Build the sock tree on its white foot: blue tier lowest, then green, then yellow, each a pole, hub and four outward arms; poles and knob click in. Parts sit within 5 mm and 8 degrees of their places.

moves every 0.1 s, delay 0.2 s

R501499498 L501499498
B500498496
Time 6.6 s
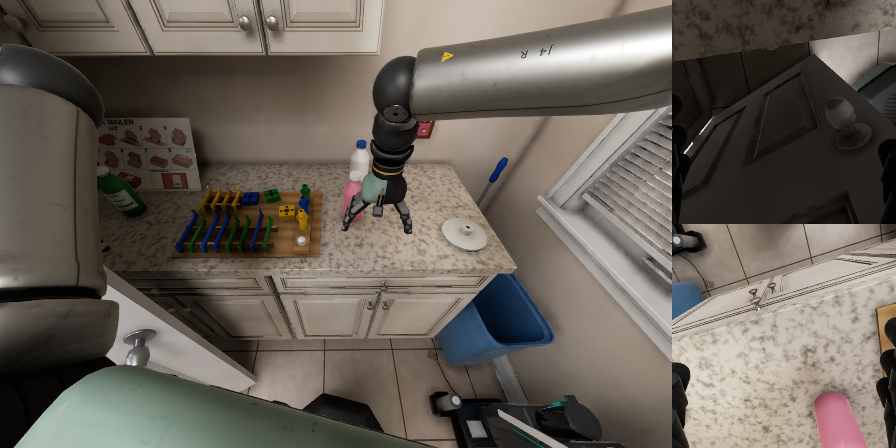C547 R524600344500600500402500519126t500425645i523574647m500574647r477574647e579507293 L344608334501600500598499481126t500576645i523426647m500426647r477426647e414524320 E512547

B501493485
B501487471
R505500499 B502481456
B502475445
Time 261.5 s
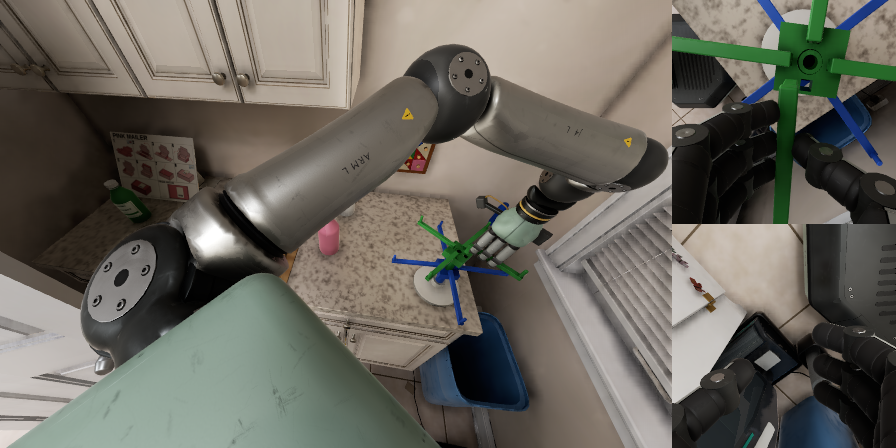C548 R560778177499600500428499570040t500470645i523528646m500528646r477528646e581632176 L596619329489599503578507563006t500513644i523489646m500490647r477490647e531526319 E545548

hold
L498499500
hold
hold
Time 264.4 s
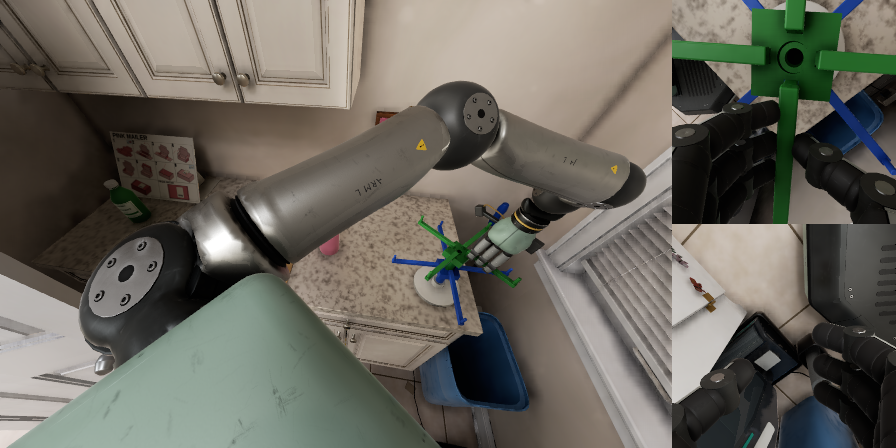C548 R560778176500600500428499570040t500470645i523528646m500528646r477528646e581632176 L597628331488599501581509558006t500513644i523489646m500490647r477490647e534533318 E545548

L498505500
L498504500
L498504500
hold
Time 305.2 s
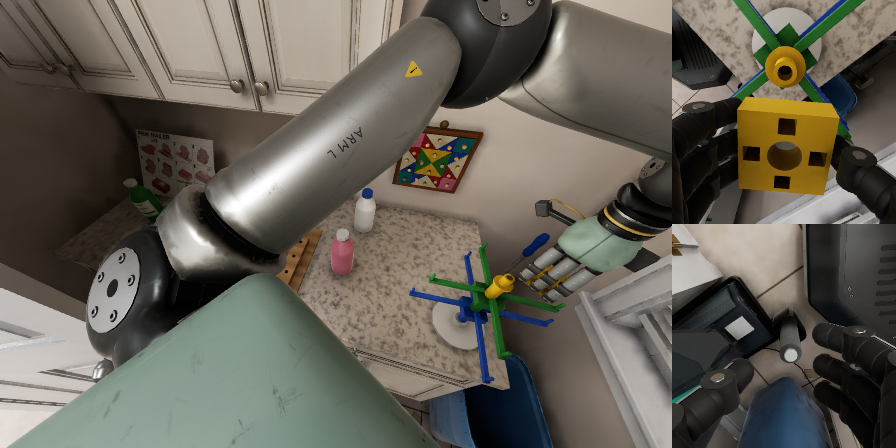C548 R560778177499600500428499570040t500470645i523528646m500528646r477528646e581631176 L602599303497600499586503551053t500536644i523466647m500466647r477466647e528511311 E545548

hold
hold
hold
hold
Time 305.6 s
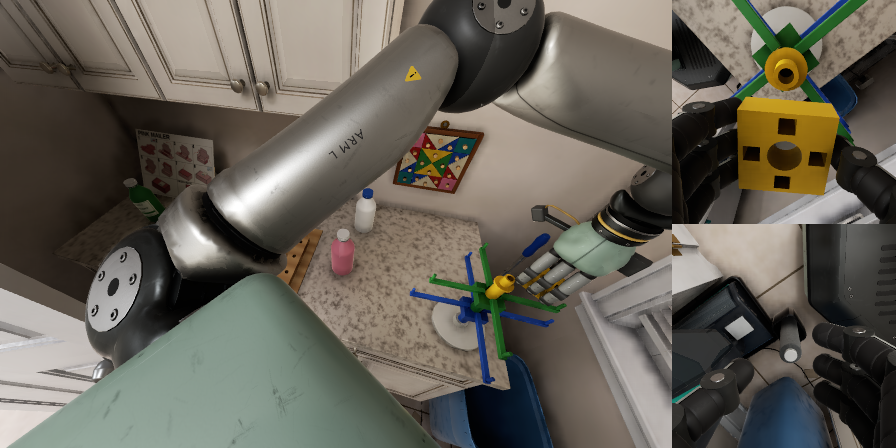C548 R561778177500600500428499570040t500470645i523528646m500528646r477528646e582632176 L602601302498600500586502551053t500536644i523466647m500466647r477466647e529512312 E545548

L497499501
L496499502
L496499502
hold
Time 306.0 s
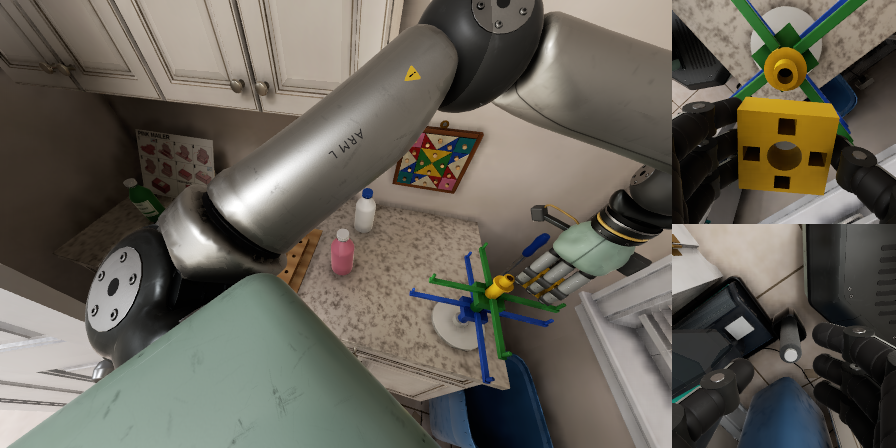C548 R560778177500600500428499570040t500470645i523528646m500528646r477528646e581631176 L601601303498600500586502551053t500536644i523466647m500466647r477466647e528512312 E545548

hold
hold
L496500503500500501500
L493502507
L490504511
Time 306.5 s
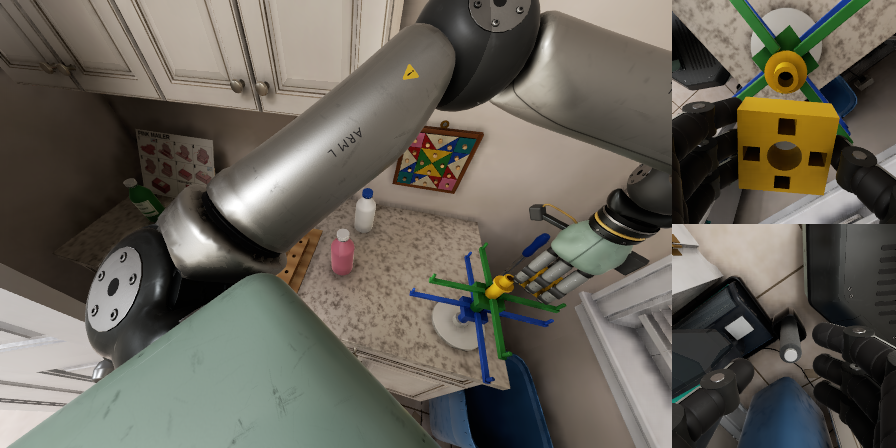C548 R561778177500600500428499570040t500470645i523528646m500528646r477528646e582632176 L601601303498600500586502551053t500536644i523466647m500466647r477466647e528512312 E545548

L488506515500501501500
L488507514
L491508510
L494508505
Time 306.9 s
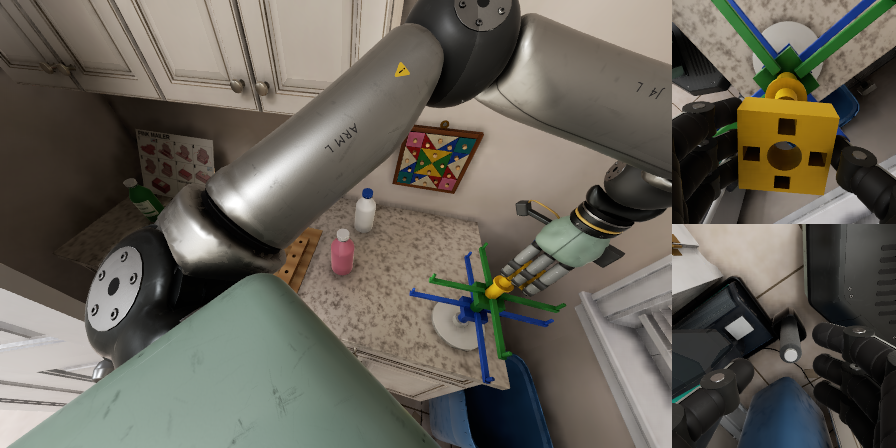C548 R561778177500600500428499570040t500470645i523528646m500528646r477528646e582631176 L598603308496600500586504551053t500536644i523466647m500466647r477466647e526513316 E545548

L497507502
L498503500
hold
hold
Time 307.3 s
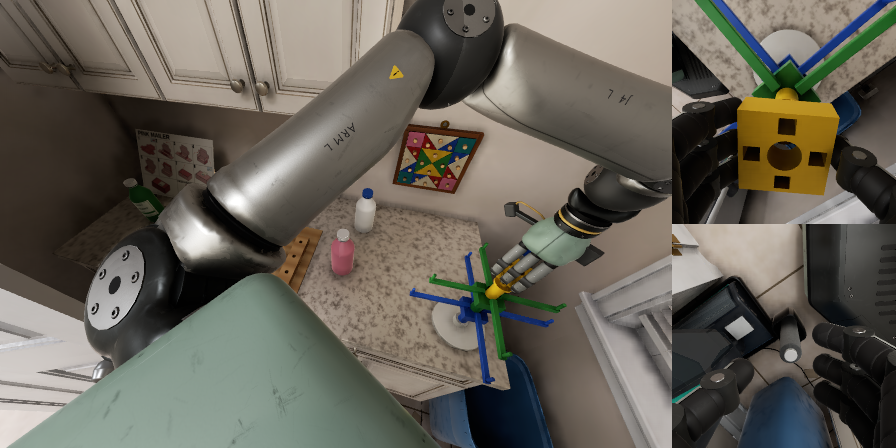C548 R561778177500600500428499570040t500470645i523528646m500528646r477528646e582631176 L596607310496600499586504551053t500536644i523466647m500466647r477466647e525514319 E545548

hold
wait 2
L498501500501499500500
L498503500
L498504500
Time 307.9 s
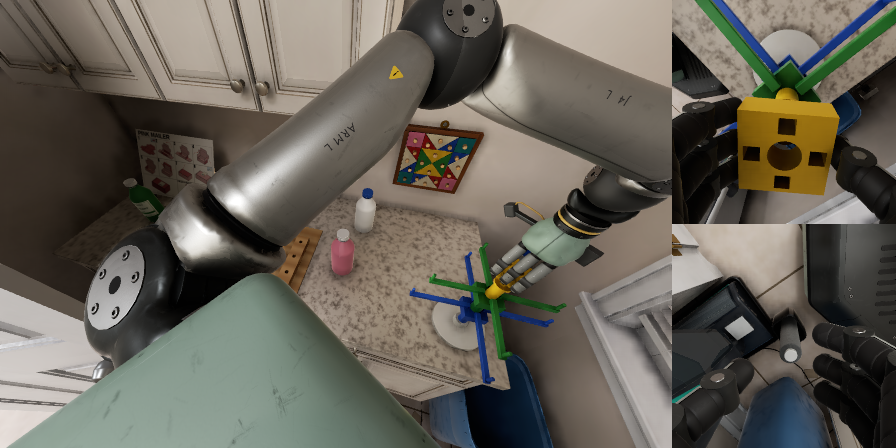C548 R561778177500600500428499570040t500470645i523528646m500528646r477528646e582631176 L596607310496600500586504551053t500536644i523466647m500466647r477466647e525514319 E545548

L498504500
L498504500
L498504500
L498504500
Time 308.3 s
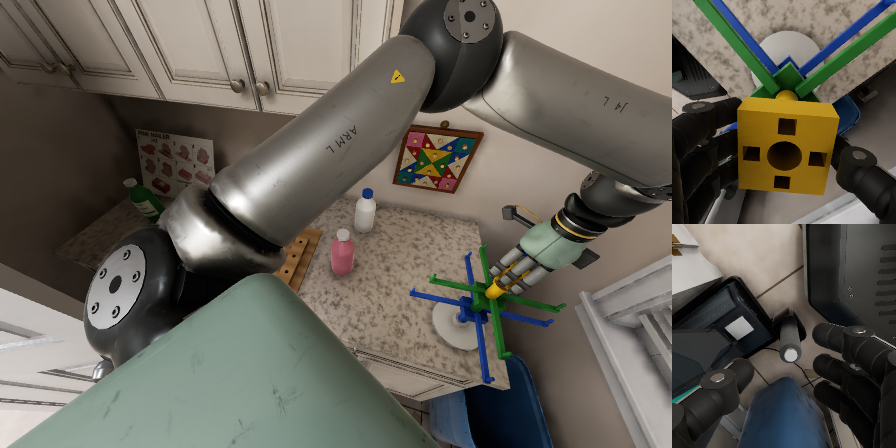C548 R561778177500600500428499570040t500470645i523528646m500528646r477528646e582631176 L596609310496600500586503551053t500536644i523466647m500466647r477466647e526515319 E545548

L498504500
L498504500
L498503500
L498503500
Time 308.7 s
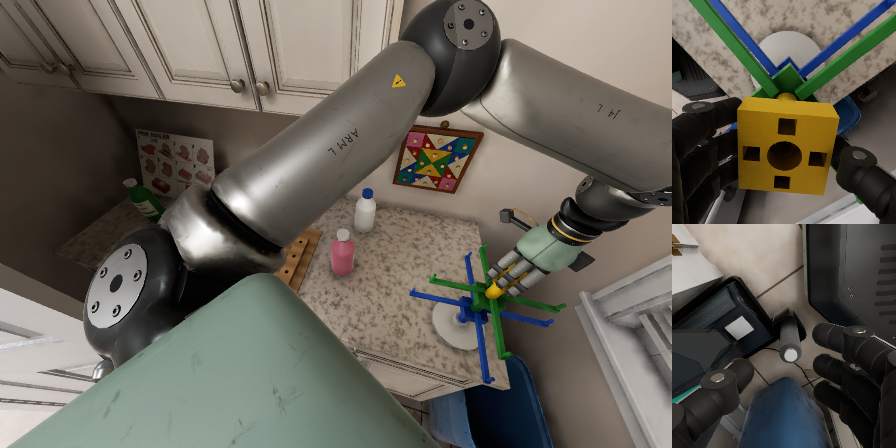C548 R561778177500600500428499570040t500470645i523528646m500528646r477528646e582631176 L596611310496600500586503551053t500536644i523466647m500466647r477466647e526517319 E545548

L498504500
L498504500
L498504500
L498504500
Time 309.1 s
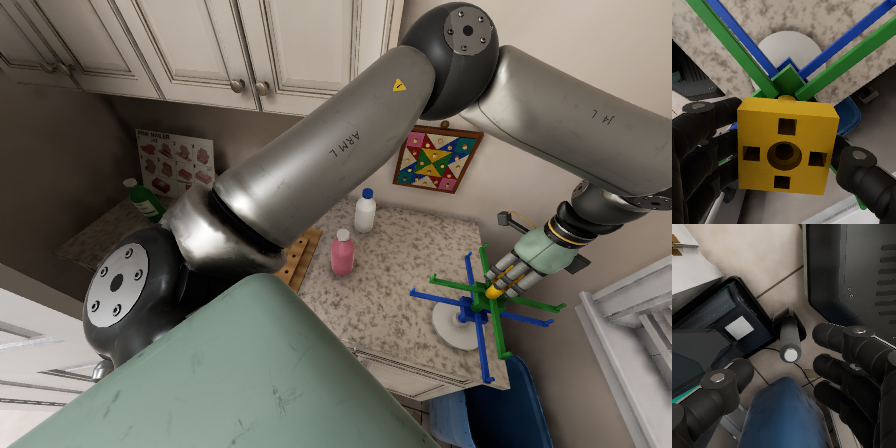C548 R561778177500600500428499570040t500470645i523528646m500528646r477528646e582631176 L596613311496600500586503551053t500536644i523466647m500466647r477466647e527518320 E545548

L498503500
L498499500
hold
hold
hold
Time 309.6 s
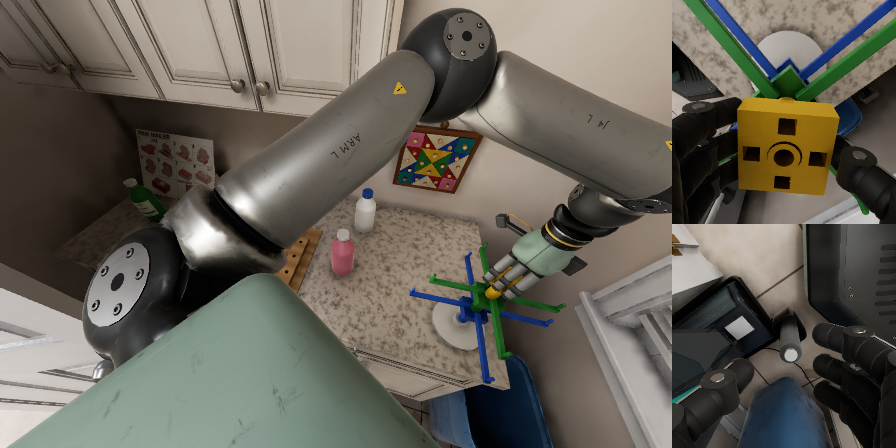C548 R561778177500600500428499570040t500470645i523528646m500528646r477528646e582632176 L596615311496600500586503551053t500536644i523466647m500466647r477466646e527519320 E545548

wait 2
Lt500465489m500521495r500521495
Lt500482496i500510498m500510498r500510498
Lt500500499i500500501m500500501r500500501
Lt500501500i500499500m500499500r500499500
Li500499500
Lt500499500m500499499r500499499
Lt500501500i500499500m500499500r500499500
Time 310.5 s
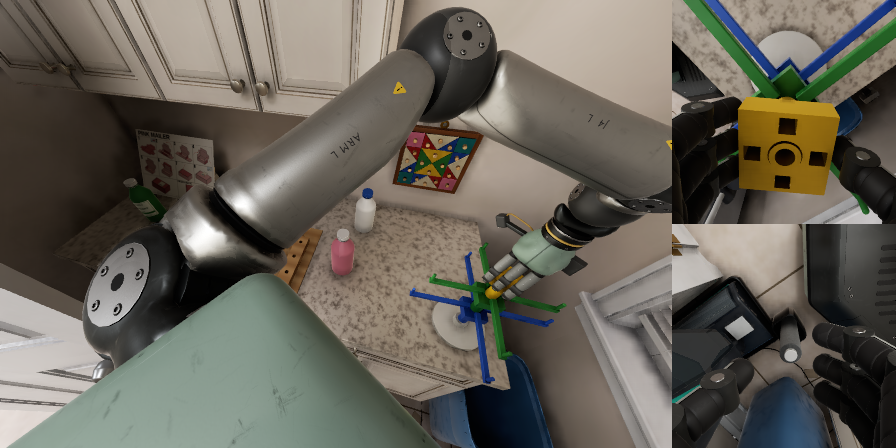C548 R561778177500600500428499570040t500470645i523528646m500528646r477528646e582631176 L596614311496600500586503551056t500539644i523465647m500465647r477465647e527519320 E545548

Lt500504500i500494500m500494500r500494500
Lt500509500i500490499m500491500r500491500
Li500491500
Lt500505500i500495500
hold
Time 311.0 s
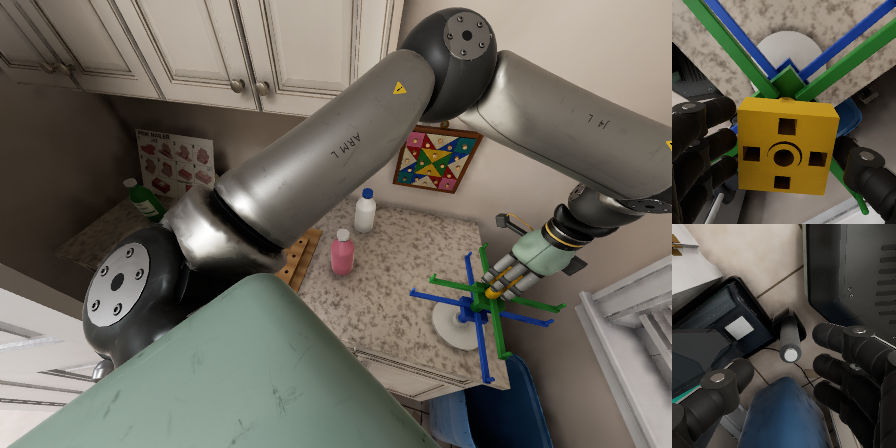C548 R561778177500600500428499570040t500470645i523528646m500528646r477528646e582631176 L596615311496600500586503551068t500544645i523458647m500458647r477458647e527519320 E545548

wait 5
L498499499
hold
hold
L498498500
L498492500
L498482500500500499500t500497500i500502500m500502500r500502500
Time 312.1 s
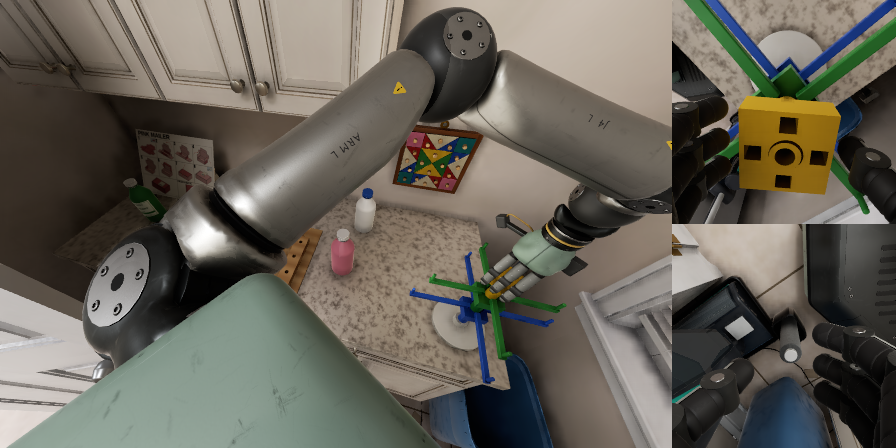C548 R561778177500600500428499570040t500470645i523528646m500528646r477528646e582631176 L596615310496600500586503551074t500547644i523455647m500455646r477455646e527519320 E545548

L497468500500500497500t500494500i500505500m500505500r500505500
L495457501501499494500t500491500i500508500m500509500r500509500
L492450503504498486500t500489500i500511500m500511500r500511500
L489447505506498478500t500488500i500512500m500512500r500512500
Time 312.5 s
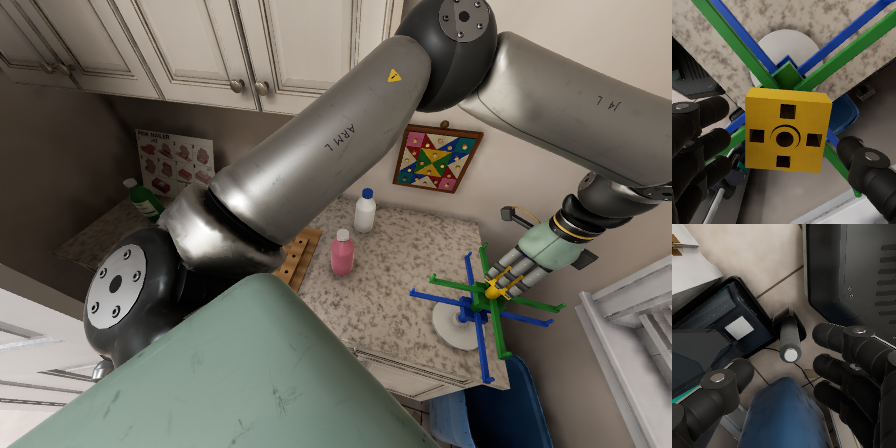C548 R560778177499600500428499570040t500470645i523528646m500528646r477528646e581631176 L596607310498600500586502551071t500545644i523456647m500457646r477457646e524514320 E545548

L484447509507496474500t500488500i500512500m500512500r500512500
L480451513507493474500t500489500i500512500m500512500r500512500e440479526
L477463516505492481500t500489500i500512500m500512500r500512500
L474475520502491488500t500496500i500502500m500502500r500502500
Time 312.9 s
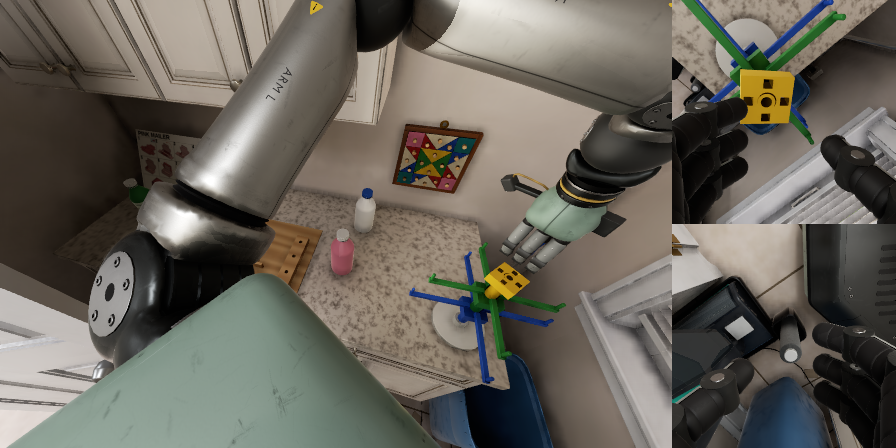C548 R560778177500600500428499570040t500470645i523528646m500528646r477528646e581632176 L593585313527596510580472554046t500533645i523469647m500469647r477469647e503502331 E545548

L469492526500489494500t500485496i500508498m500507498r500507498
L465506531499488498500t500499500i500503500m500502500r500502500
L462515533499488499500t500497501m500503500r500503500e469509516
L459520533499487500500t500491498i500506499m500505499r500505499e469511515
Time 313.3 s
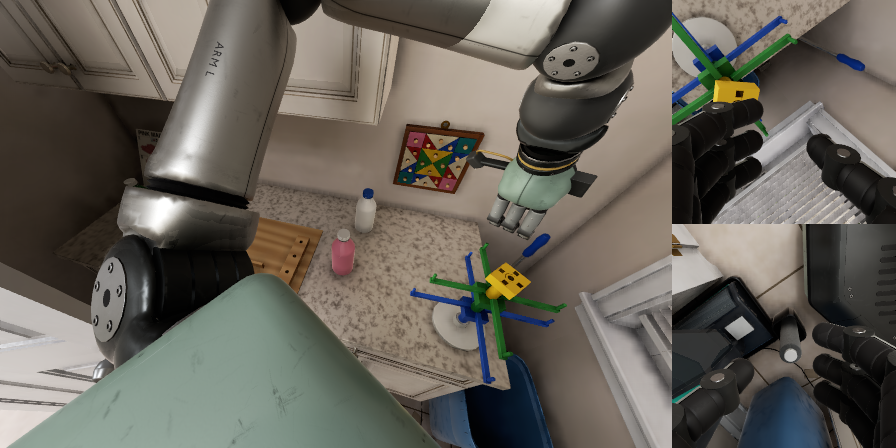C548 R561778177500600500428499570040t500470645i523528646m500528646r477528646e582632176 L582574322544588519564454562028t500524644i523478647m500478646r477478646e484499339 E545548

L459520531499487500500t500501501i500501500m500500501r500500501e470513514
L459521532499486500500t500496499i500503499m500502500r500502500e469516515
L459522531499486500500t500504502i500498501m500498501r500498501e469517514
L460522529499487500500t500503501e470517511
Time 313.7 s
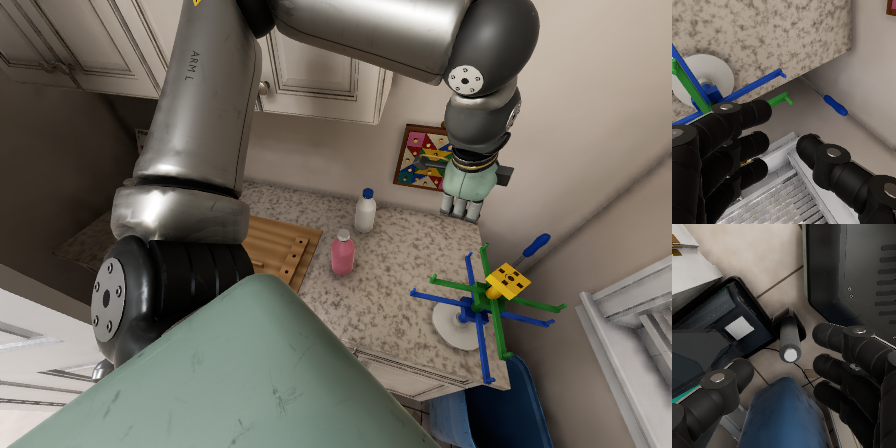C548 R561777176500600500428499570040t500470645i523528646m500528646r477528646e582631175 L566581336541588526550455574017t500517643i523483646m500483646r477483646e469504345 E545548

L459522529499486500500e469518509
L459521528499486500500e469519508
L458522527499486499500i500499500e469521506
L458522527500485499500
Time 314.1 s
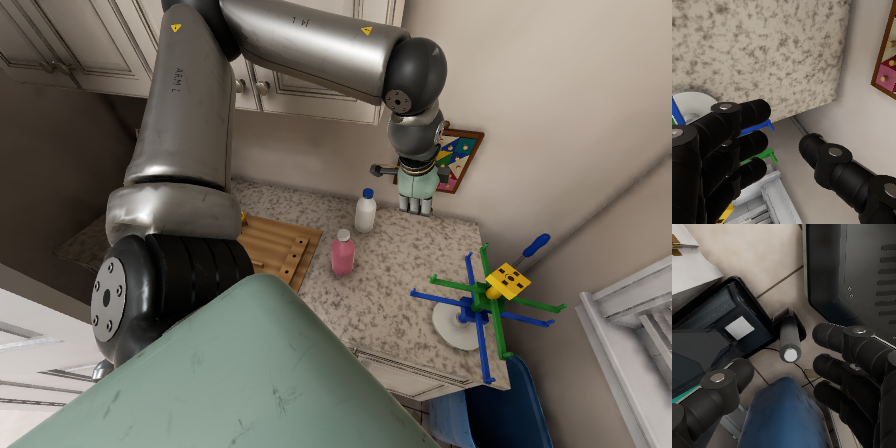C548 R561778177500600500428499570040t500470645i523528646m500528646r477528646e582631176 L548591350535588532533456584021t500520645i523482647m500481647r477481647e455512350 E545548

L458522526500485500500
L458522526499485500500
L457523526499485499500
L456523526499485499500e467526496
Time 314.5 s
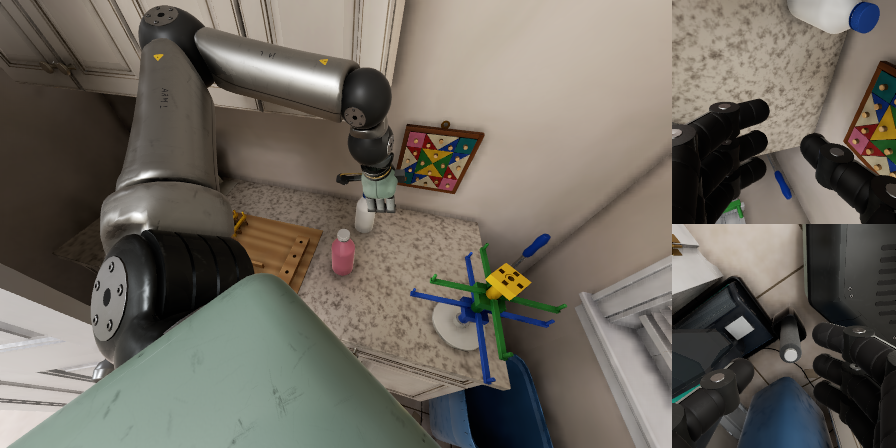C548 R561778176500600500428500570040t500470645i523528646m500528646r477528646e582632176 L530601362529588538513457589022t500521645i523481647m500481647r477481647e441522353 E545548

L457522525499485499500e469523493
L457522525500484499500
L457522524500484499500
L456522523500484499500
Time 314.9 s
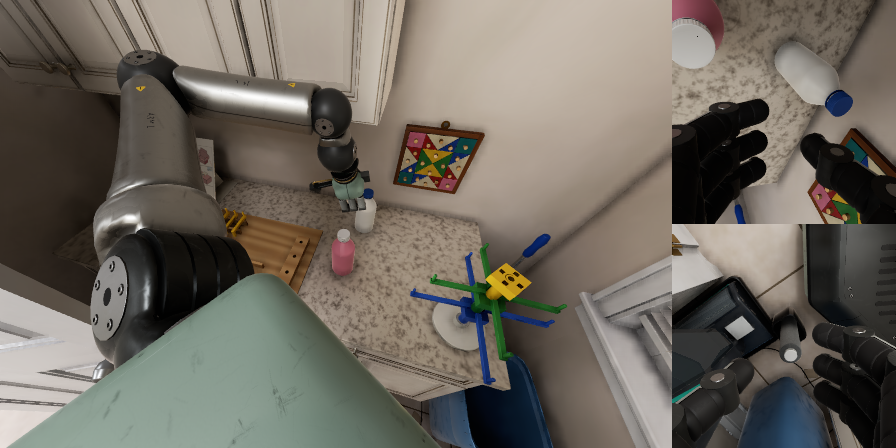C548 R561778176500600500428500570040t500470645i523528646m500528646r477528646e582632175 L512611374521588542492459591022t500521645i523481647m500481647r477481647e426534351 E545548

L456522521499485499500
L455522520499485498500
L455521519500485498500
L453521518501484498500
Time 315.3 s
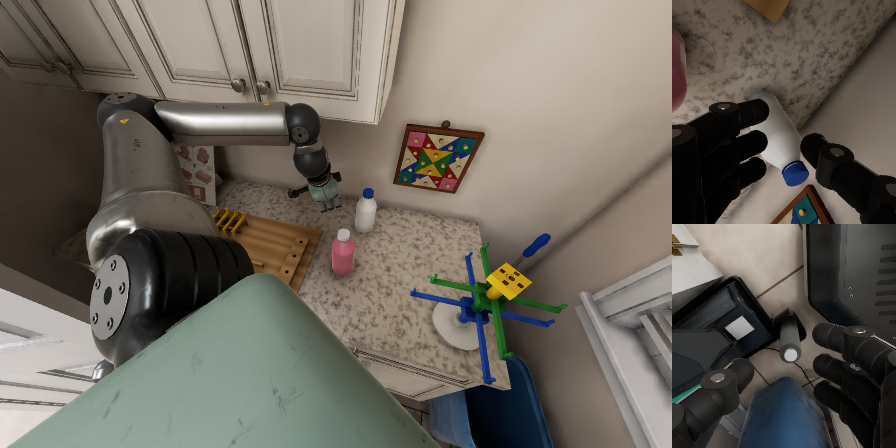C548 R561777176500600500428500570040t500470645i523528646m500528646r477528646e583631175 L492621385513588545470460587022t500521645i523481647m500481647r477481647e412547345 E545548

L453521517500484498500e477516480
L453521515500484498500e480508480
L453521514500484498500e482508480
L453520513500485498500e481511479
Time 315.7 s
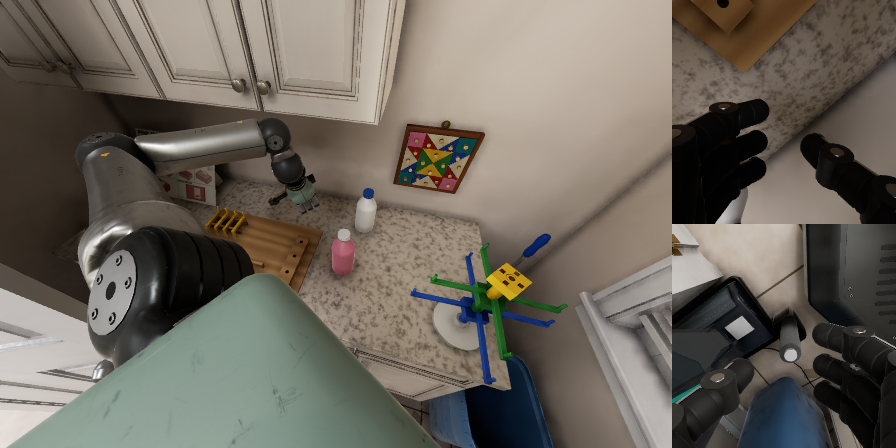C548 R561778176500600500428500570040t500470645i523528646m500528646r477528646e583632176 L472631394505588546449463577022t500521645i523481647m500481647r477481647e401558336 E545548

L452519512498486497500e485510480
L450521509494486497500e488508484
L450520508490486496500
L450520507485487495500
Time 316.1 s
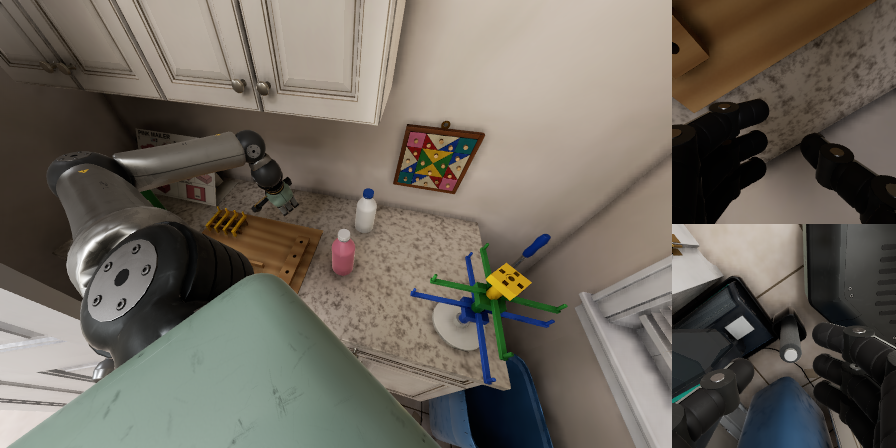C548 R561778177500600500428500570040t500470645i523528646m500528646r477528646e583632176 L451641400498589545431466564022t500521645i523481647m500481647r477481647e393562327 E545548

L450520506482488494500
L449519505481487494500
L448519502482486494500
L448518502484485494500
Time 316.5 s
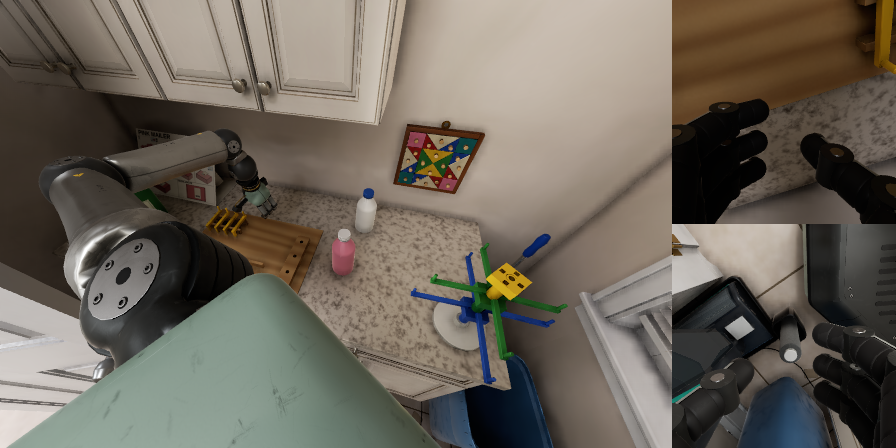C548 R562777177500600500428500570040t500470645i523528646m500528646r477528646e583631176 L429650404498597524418485555022t500521645i523481647m500481647r477481647e393562326 E545548

L452516501488485495500
L455515501492486496500
L466511501497489498500
L479507500500493500500
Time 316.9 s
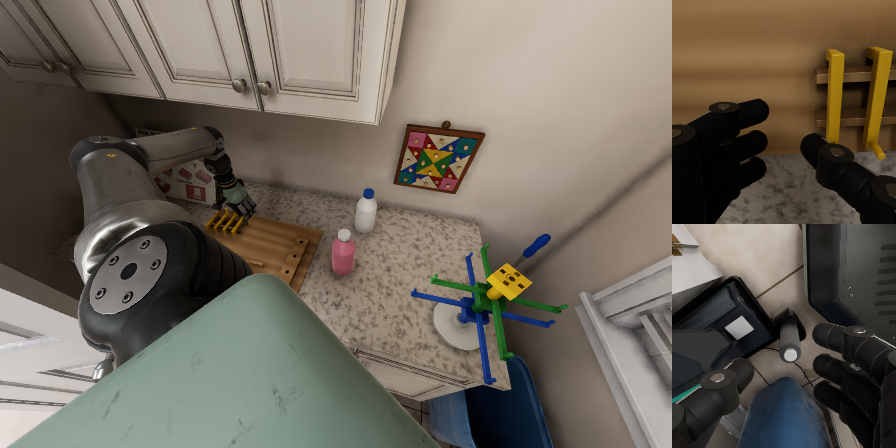C548 R562777176500600500428500570040t500470645i523528646m500528646r477528646e583631175 L408659404505600500407505537022t500521645i523481647m500481647r477481647e402558336 E545548

L490503498
L497500498
hold
hold
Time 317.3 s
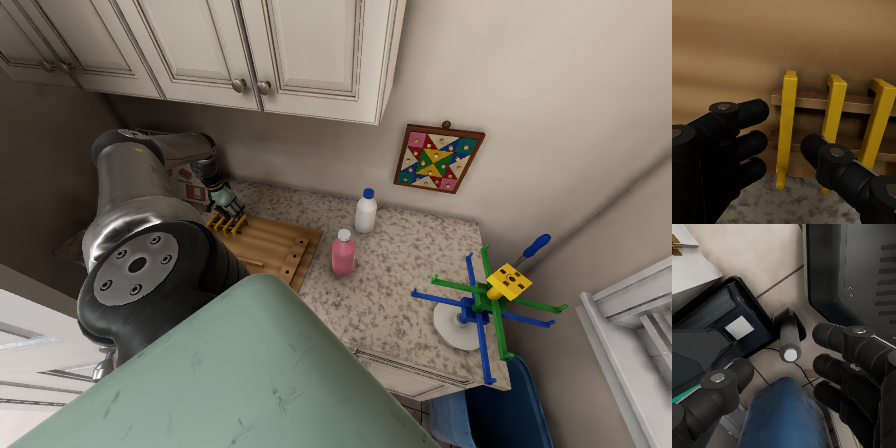C548 R562777176500600500428500570040t500470645i523528646m500528646r477528646e583631175 L397664405507600498404508526022t500521645i523481647m500481647r477481647e406558340 E545548

hold
hold
L502499497
hold
hold
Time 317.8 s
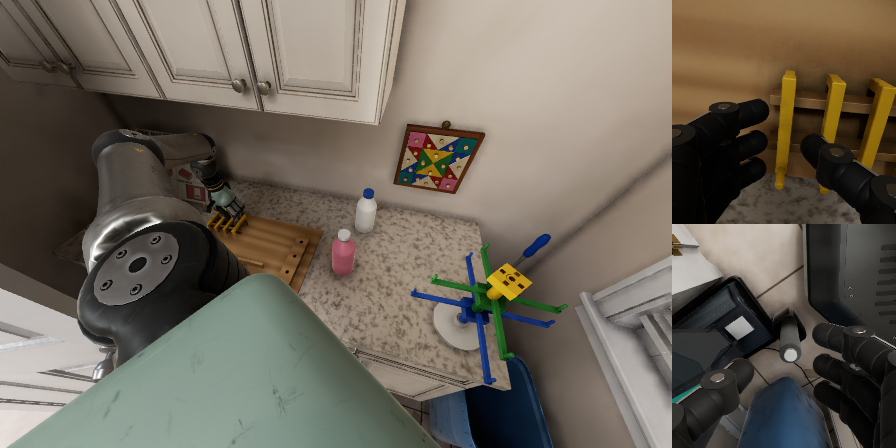C548 R562777176500600500428500570040t500470645i523528646m500528646r477528646e583631175 L398664405507600498404507526022t500521645i523481647m500481647r477481647e406558340 E545548

L501499498
hold
hold
L500500499
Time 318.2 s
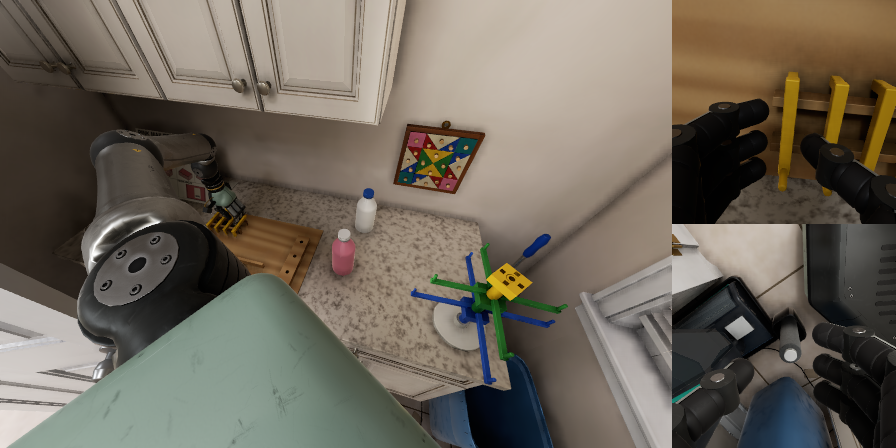C548 R562777176500600500428500570040t500470645i523528646m500528646r477528646e583631175 L398664405507600498404507526022t500521645i523481647m500481647r477481647e405558340 E545548

L500504499
L500509500
L500514501500500501500
L500517502
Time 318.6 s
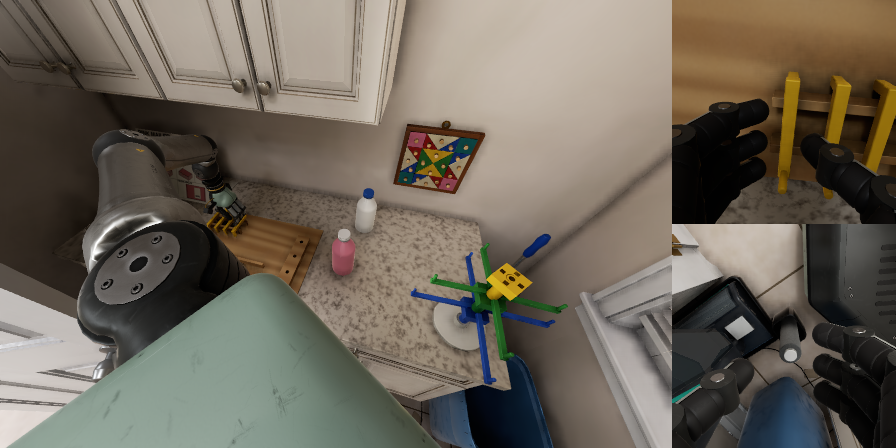C548 R562777176500600500428500570040t500470645i523528646m500528646r477528646e583631176 L398666405507600498404507526022t500521645i523481647m500481647r477481647e406558340 E545548

L499517500
L499513499e505509503
Re500500500 L500509499e503508501
L500505498501500500500
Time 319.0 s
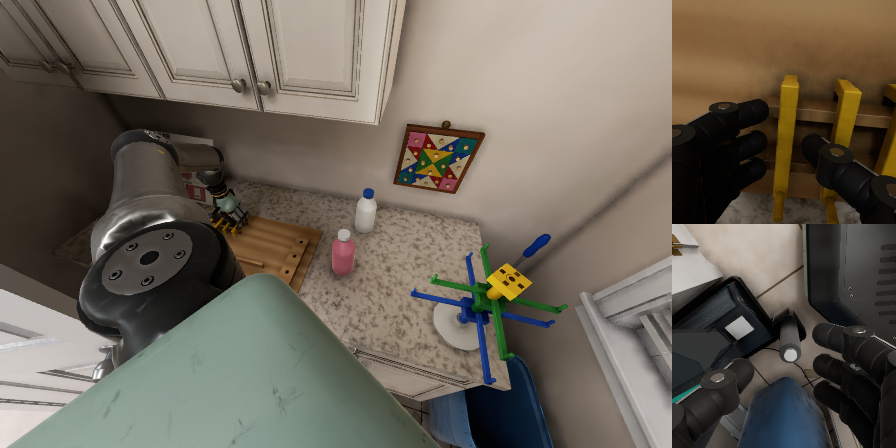C548 R561777176500600500428500570040t500470645i523528646m500528646r477528646e583631175 L398673405506600497404507526022t500521645i523481647m500481647r477481647e410560343 E545548

hold
hold
hold
hold
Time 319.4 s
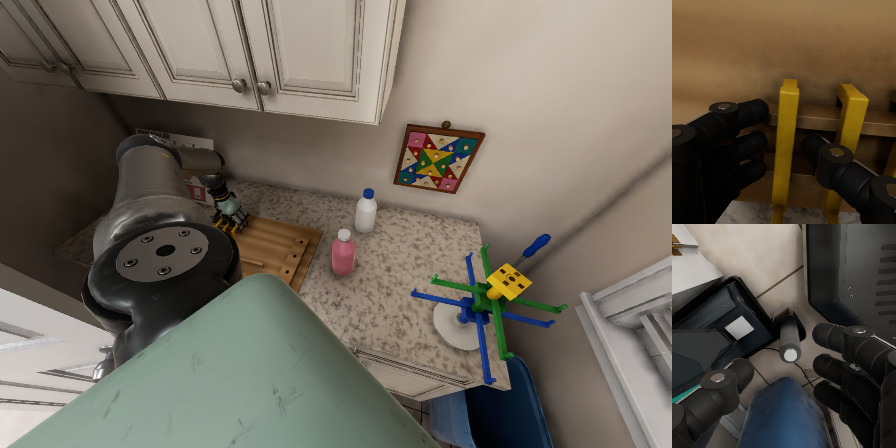C548 R562777176500600500428500570040t500470645i523528646m500528646r477528646e583631175 L398676405507600498404507526022t500521645i523481647m500481647r477481647e411562344 E545548

hold
L499498499
hold
L500498499
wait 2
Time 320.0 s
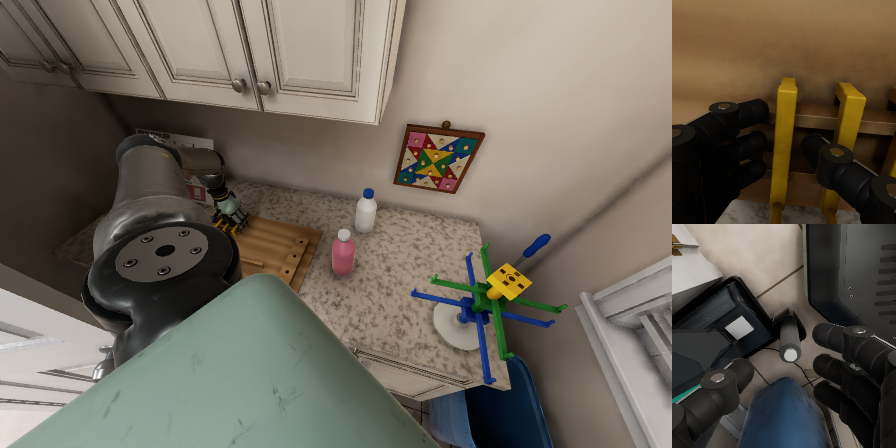C548 R562777176500600500428500570040t500470645i523528646m500528646r477528646e583631175 L398676406506600498404507526022t500521645i523481647m500481647r477481647e411562344 E545548

Li500501500
L500499497t500497500i500504500m500504500r500504500
L500499496t500495500i500506500m500505500r500505500
Lm500505500r500505500
Lt500495500i500506500m500505500r500505500
Lt500495500i500506500m500505500r500505500
Lt500495500i500506500m500505500r500505500
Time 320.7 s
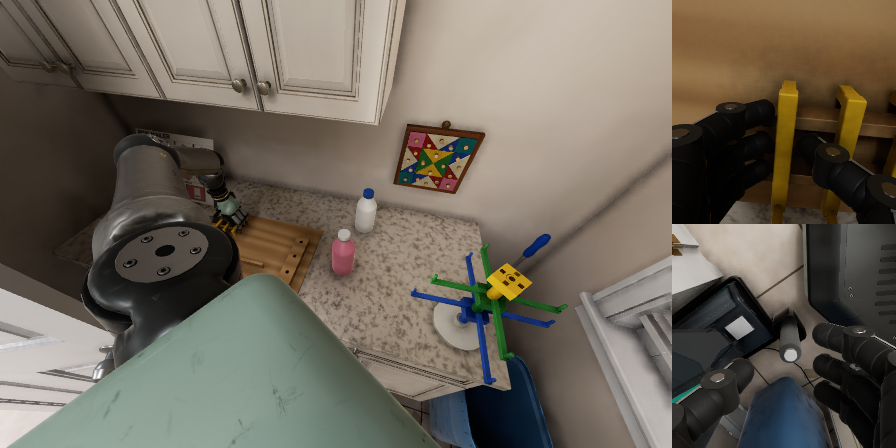C548 R562777176500600500428500570040t500470645i523528646m500528646r477528646e583631175 L398676405506600498404507526016t500518645i523485647m500484647r477484647e410562343 E545548

Lt500501500i500501500m500505500r500501500
Lt500495498i500504498m500503499r500503499
Lt500485493i500508496m500507497r500508497
Lt500475487i500513494m500511494r500512494
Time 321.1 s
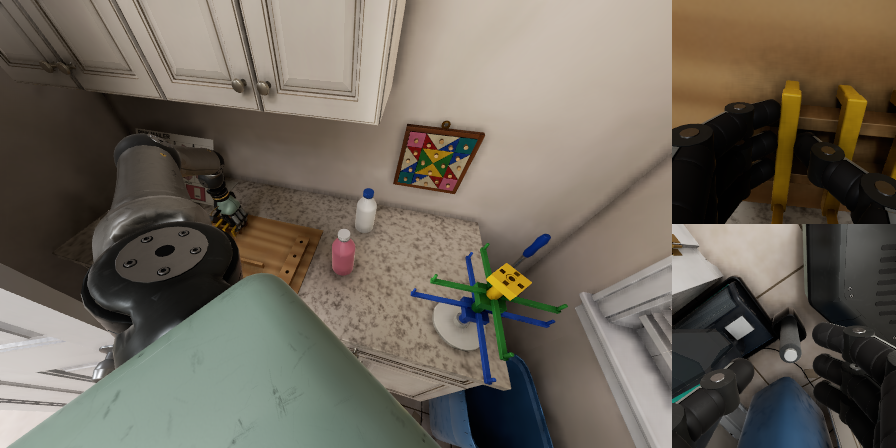C548 R562777176500600500428500570040t500470645i523528646m500528646r477528646e583631175 L398676405506600498404507526009t500515646i523489648m500489647r477488647e410562343 E545548

Lt500474486i500513494m500512494r500513494
Li500514494m500513494r500514494
hold
hold
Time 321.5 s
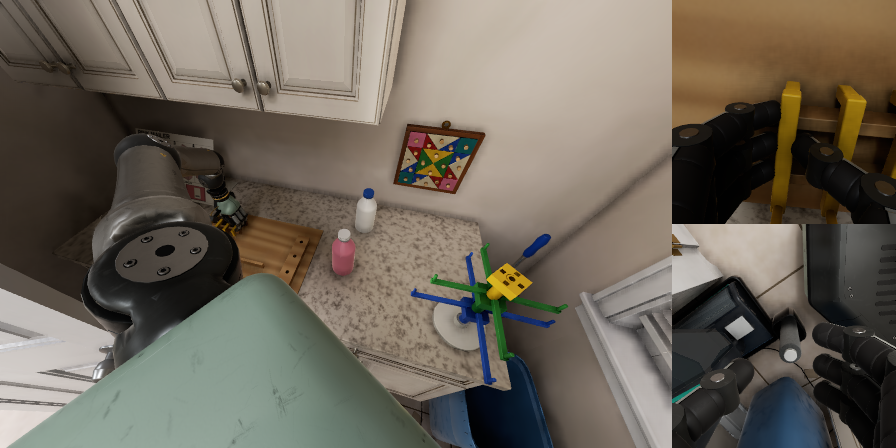C548 R562777176500600500428500570040t500470645i523528646m500528646r477528646e583631175 L398676405506600498404507526006t500513644i523490647m500490646r477489646e410562343 E545548

L501491498
L501482498
L506470497502502501500
L512461497505503502500
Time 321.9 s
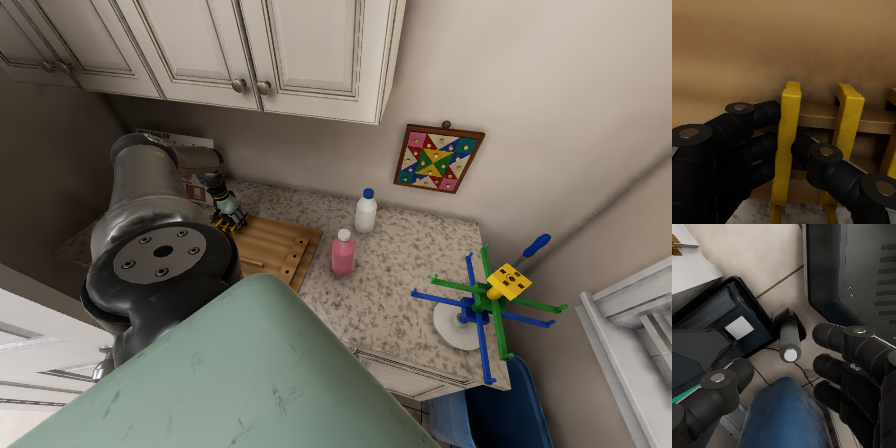C548 R562777176500600500428500570040t500470645i523528646m500528646r477528646e583631175 L398673405506600498404507526006t500513644i523490647m500490646r477489646e409561343 E545548

L520462496510503504500
L526469496514504507500
L533472498519505508500
L541474500523506509500
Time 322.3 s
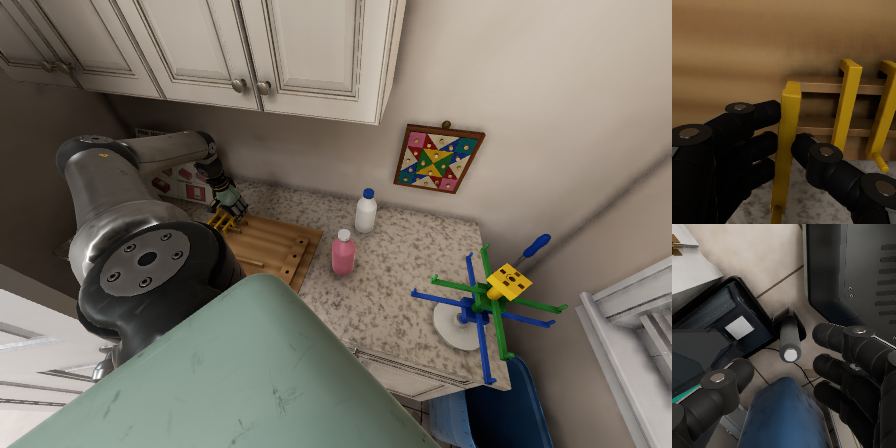C548 R562777176500600500428500570040t500470645i523528646m500528646r477528646e583631175 L404659405501600509405499530006t500513644i523490647m500490646r477489646e398557332 E545548

L547477499524505508500
L551479497521505506500
L553481496516507503500
L554481495509509501500
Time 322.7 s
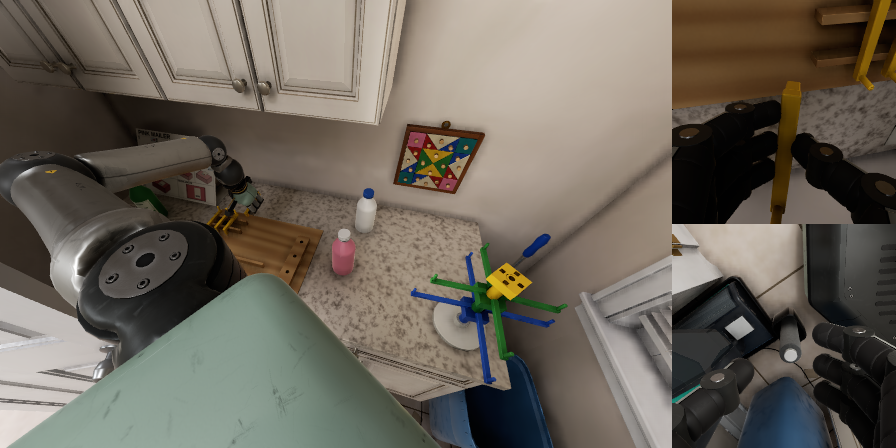C548 R562777177500600500428500570040t500470645i523528646m500528646r477528646e583631176 L422648406491590542409476533006t500513644i523490647m500490646r477489646e388557319 E545548

L551481494503510500500
L552480492500511500500
L552480490499511499500
L551481488500510499500
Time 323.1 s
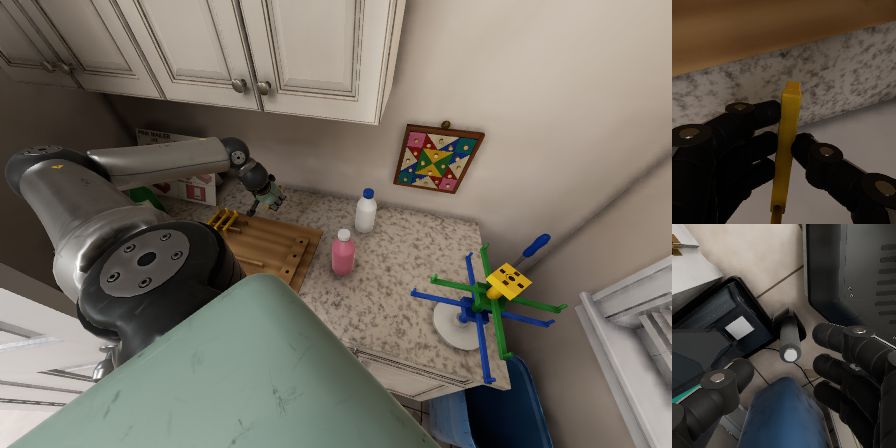C548 R562777177500600500428500570040t500470645i523528646m500528646r477528646e583631176 L445639404496585553414470542006t500513644i523490647m500490646r477489646e390556322 E545548

L550481486500510499500
L551480485500510499500
L550480485500510499500
L550480483500511499500
